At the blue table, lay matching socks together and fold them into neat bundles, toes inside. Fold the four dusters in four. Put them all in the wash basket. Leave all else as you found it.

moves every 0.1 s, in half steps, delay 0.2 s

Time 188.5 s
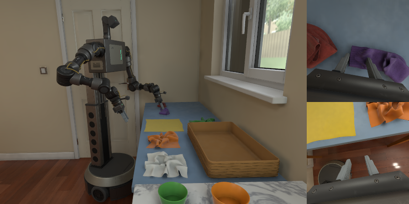C513 R457603558543590502507500400041e371521534 L526623704536593493512488401050e449570758

L501504485
L502504489
hold
hold
hold
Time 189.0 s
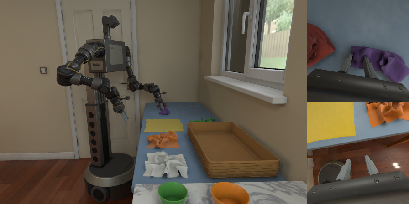C513 R457603558543590502507500400041e371521534 L526623702536593494513488401034e451570758

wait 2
L501504496498500500484
L503504493
L502504489
L503504487
L501504494
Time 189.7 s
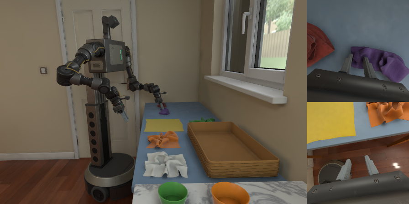C513 R457603558543590502507499400041e371521534 L526623701536593493513488402018e451570757

hold
hold
hold
L502504500500502500491
L502506500500500500491
L500506498502500501491
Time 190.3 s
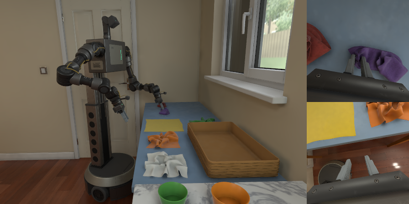C513 R457603558543590502507500400041e371521534 L526623700536593492512487402017e451570757

L500504498
L502506500
L500506500500500500495
hold
L500506502
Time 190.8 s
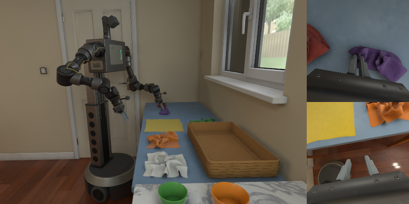C513 R457603558543590502507500400041e371521534 L526623699536593493512487402005e452570756

hold
hold
L500500502504500501500
L500494500507500503500
L501484498511502504500
L501474494515502503500
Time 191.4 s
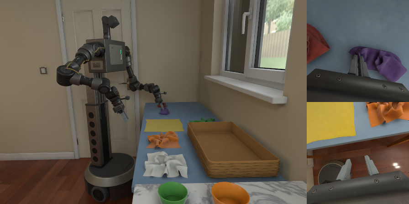C513 R457603558543590502507500400041e371521534 L526622699536593495512490401005e452570756

L499470488517502502500
L500468484518504500500
L499468480518506500500
L501470479516506500500
L500474475515506503500
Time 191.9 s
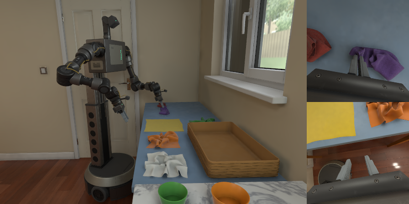C513 R457603558543590502507500400041e371521534 L526614695535593508508506401005e459569751

L500476473516506500500
L499478469516508500500
L501482471516508500500
L501484469515510501500
L500486467515510501500
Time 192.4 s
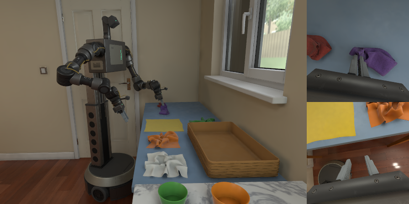C513 R457603558543590502507500400041e371521534 L526609688535592518503518402005e466567742

L498490466516510498500
L500492463516510498500
L500496463516510498500
L500500465516510498500
L498504466516510498500
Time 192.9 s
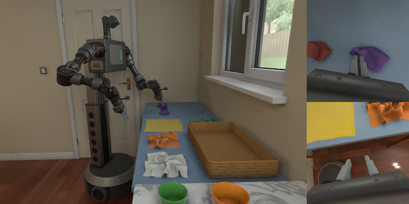C513 R457603558543590502507500400041e371521534 L526606678539588529493534406005e473563733

L498508466516510498500
L499512467518508498500
L499518469518508498500
L500522473518508498500
L499526478518508496500
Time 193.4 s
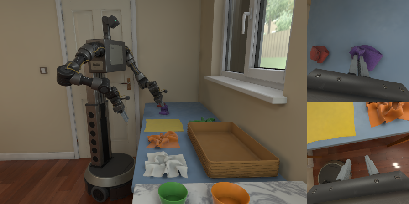C513 R457603558543590502507500400041e371521534 L526610670543581539487549413005e479558722

L498526484518506496500
L500524492516504496500
L501518496510502498500
L500514498506500499500
L500508498504500499500
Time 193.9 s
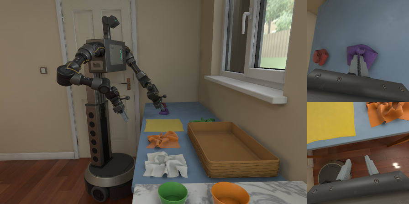C513 R457603558543590502507500400041e371521534 L526615667547574547486559421005e481553712

hold
hold
L501492512500500500533
L503484522
L503486520
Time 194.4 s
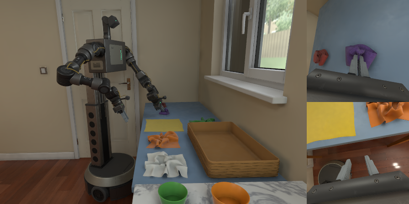C513 R457603558543590502507500400041e371521534 L526615668548573549486561422005e481553711

hold
hold
hold
hold
hold
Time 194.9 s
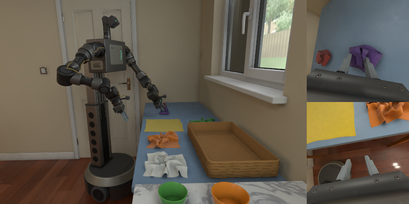C513 R457603558543590502507500400041e371521534 L526614670548573549486561422038e482554714

hold
L498498492
L498496482
L495494470
L494494464
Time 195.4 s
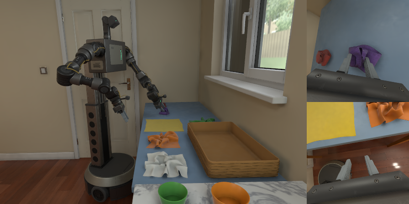C513 R457603558543590502507499400041e371521534 L526614668548573549486561422038e482553712

L491488461498502500500
L491482461495506503500
L492472467489512505500
L492464475482516504500
L494458483479518505500
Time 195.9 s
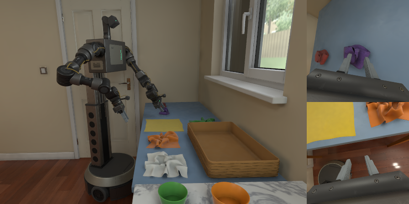C513 R457603558543590502507500400041e371521534 L524610658548576544482558420038e481552707

L494460485479518507500
L497462486481516505500
L495470489484514504500
L496478491490510502500
L497486495494506501500
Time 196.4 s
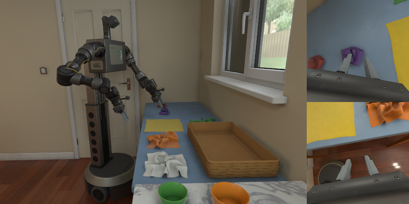C513 R457603558543590502507500400041e371521534 L523599654550584522467542415038e479556716

L499492496496502501500
hold
L500500500
hold
L500500502500500500462
L502502508496496501500
L504504518492492502500
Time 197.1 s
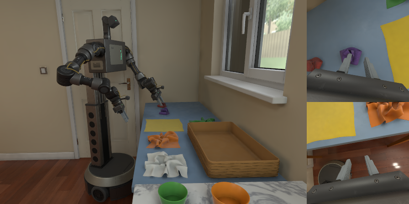C513 R457603558543590502507500400041e371521534 L522598653549585518464539415038e478557717

L504506528489488505500
L506508534485486506500
L507510537483482506500e478520530
L507510539482480504500e474520531
L508510541481480507500e475520533
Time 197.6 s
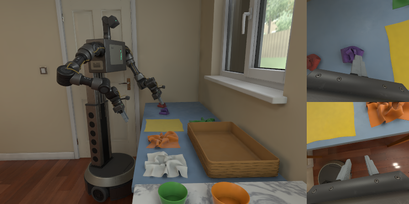C513 R457603558543590502507500400041e371521534 L524599660544589514473528408000e474561723

L508510543481480507500e473520535
L508510541481480507500
L507510539481480505500
L507512539481478505500
L506516536483480506500
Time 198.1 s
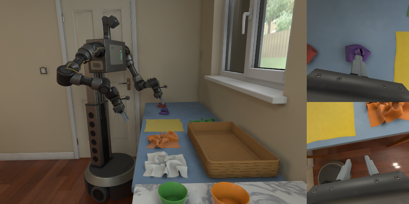C513 R457603558543590502507500400041e371521534 L526602670538592506488511401000e467566731

L506526525489486505500
L504536516494494501500
L502542510
L501542504
L500538502
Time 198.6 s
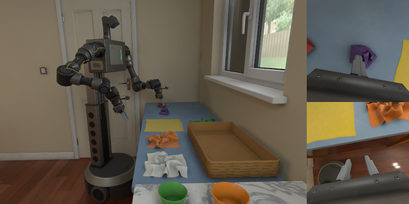C513 R457603558543590502507500400041e371521534 L527608677534594500500500400000e463568737

L498534500
L498524500
L500516498
hold
hold
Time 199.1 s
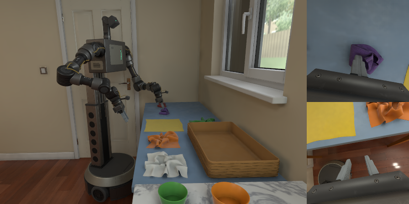C513 R457603558543590502507500400041e371521534 L527617677534594500500500400000e465567740

L500500502
hold
hold
hold
L499500486500500500528
L500500475
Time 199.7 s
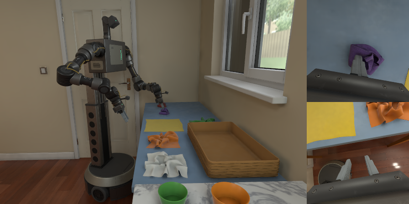C513 R457603558543590502507500400041e371521534 L527618677534594500500500400000e466567740

L501498479
hold
hold
L498500500
hold
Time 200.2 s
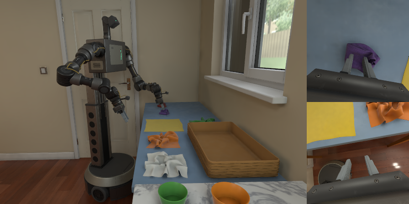C513 R457603558543590502507500400041e371521534 L527617673534594500500500400028e467566738

L500500500
hold
hold
hold
L497500488500500500526
L496500476
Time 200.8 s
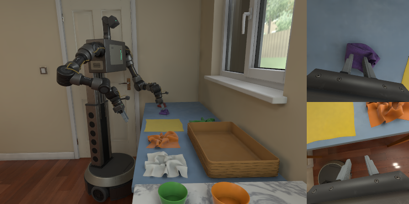C513 R457603558543590502507500400041e371521534 L527617673534594500500500400028e467566738

L497500480
hold
hold
hold
hold
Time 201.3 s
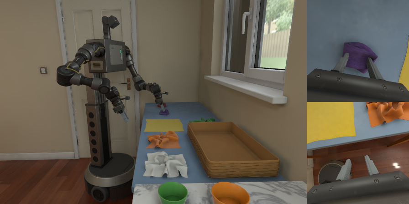C513 R457603558543590502507500400041e371521534 L526617670534594500500500400054e468566736

hold
hold
L500490500
L499478502
L499466502
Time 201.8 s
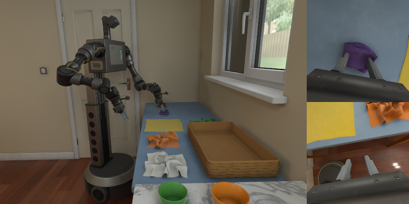C513 R457603558543590502507500400041e371521534 L526617670534594500500500400054e468566735

L497458503
L496454501
L497458503
L499466502
L500476502
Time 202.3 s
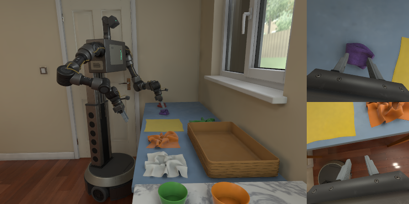C513 R457603558543590502507500400041e371521534 L526607671534594500500500400054e464567733

L500488502
L500496500
hold
hold
L502498500
L511492495499508494500
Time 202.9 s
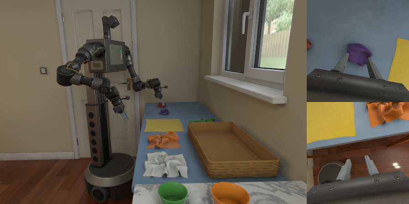C513 R457603558543590502507500400041e371521534 L526603671534594500500500400054e464567732

L527482485499520486500
L544472477501536477500
L553464471503552470500
L554460469506566466500
L549462474510578465500e594444566
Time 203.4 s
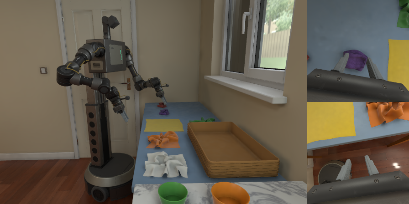C513 R457603558543590502507500400041e371521534 L534598666547588491476503403054e472564737

L536474487517584467500e599428579
L522492515525590474500e595416589
L505514548531592484500e584406595
L492530590538586497500e572396598
L482540632541578509500e559388601
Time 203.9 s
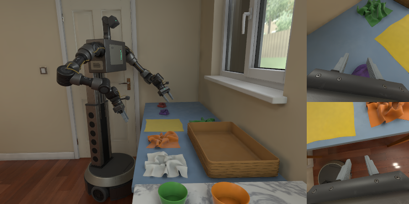C513 R457603558543590502507500400041e371521534 L542593667552579466420530448054e496545757

L472542667543566519500e544388601
L462536688541554525500e527392596
L455524693538542530500e512400587
L450512682533530533500e501414576
L449502660526520533500e494428563
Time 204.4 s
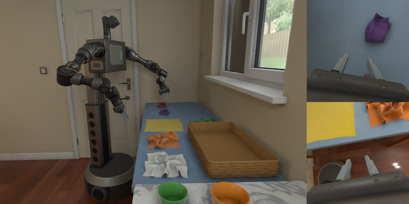C513 R457603558543590502507500400041e371521534 L534602708521595476403524509054e505517782

L454496626519512528500e491446547
L464494591513508522500e491462533
L477496551507504513500
L490498519
hold
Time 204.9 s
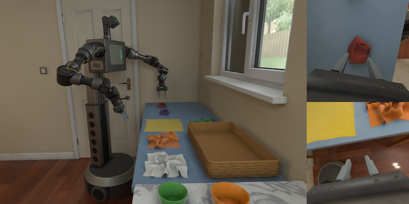C513 R457603558543590502507499400041e371521534 L524602738499599490403501522054e503505794

L500500500500500502500
hold
L500500500500500500540
L500500500500500500540
L500500500500500500540
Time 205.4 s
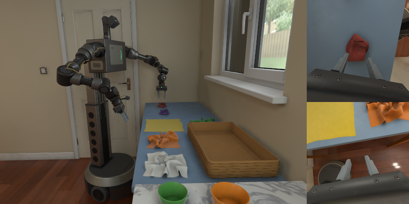C513 R457603558543590502507500400041e371521534 L524602738498599490403500522066e503505794

L500498500500500500536
hold
hold
hold
hold
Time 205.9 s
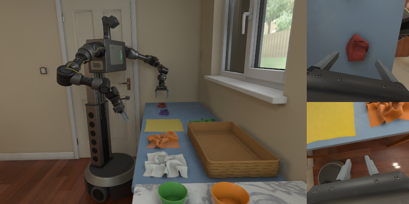C513 R457603558543590502507500400041e371521534 L524602738498599490403500522110e503505794

R510500514500496500540
R519500530500490500540
R532498548500484500540
R540498558500480500540
R547498569501476498540
R548498573501476498539
R548498573502476500500
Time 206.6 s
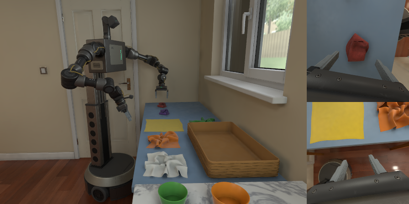C513 R465603569543590508519500402078e380529537 L524602738498599490403500522110e503505794

R548496573500474500500
R550496574501474498500
R548498575501474498500
R548498575502474500500
R548496575500474500500
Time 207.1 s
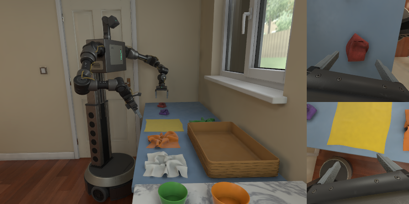C513 R477602588541589519541500409110e397539544 L524602738498599490403500522110e503505794

R548498573500476500500
R548498573502476500500
R548498573502476500500
R548496575500474498500
R548496575500474498500
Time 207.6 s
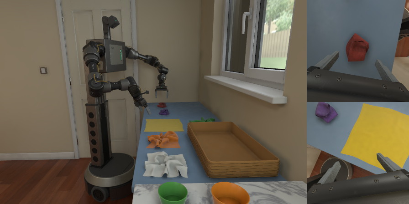C513 R491602609536589529562501422110e416544554 L524602738498599490403500522110e503505794

R548498575501474498500
R546498575502474500500
R545498576502476500500
R544498574501476498500
R542500574501476498500
